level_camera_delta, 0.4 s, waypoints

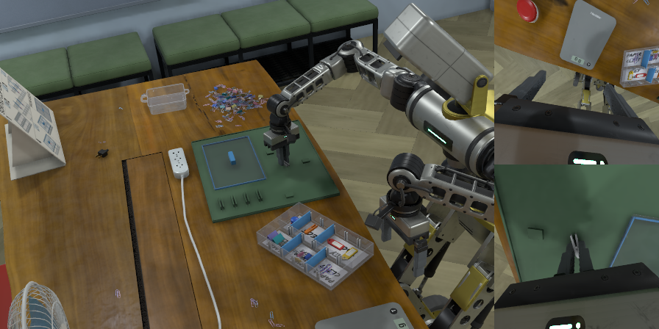R -7 1216 1740, 0 100 0, -83 0 -56, 10. L 226 957 995, 0 100 0, -37 0 93, 110. Base. Camera 1238, -6 57 82, 99 10 0

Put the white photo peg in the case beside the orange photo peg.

R502472490500504500490 L500500500 B500500500
